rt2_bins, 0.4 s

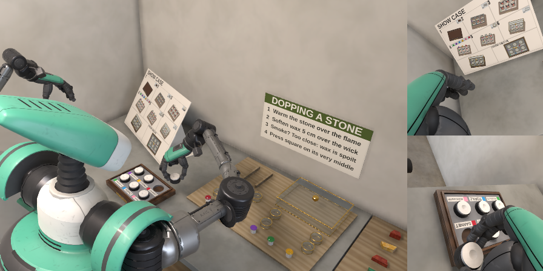R 477 50 101, 0 -1 -100, -57 82 -1, 33, tips 15 22 124, 24 70 126, 6 70 126, -10 43 56, -22 42 51. L 332 463 325, 0 0 -100, -100 0 0, 96, tips 15 12 123, 21 -106 124, 4 -106 125, -13 -107 122, -28 -104 102. Base. Camera -309 -637 932, 69 49 -53, 59 -81 1

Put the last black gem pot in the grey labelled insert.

0 114 173 111 128 127 147 207 128 128 128 128 128 128 128 128 128 128 128 128 128 128 128 128 128 128 128 128 128 0 128 128 128 128 128 128 128 128 128 128 128 128 128 128 128 128 128 128
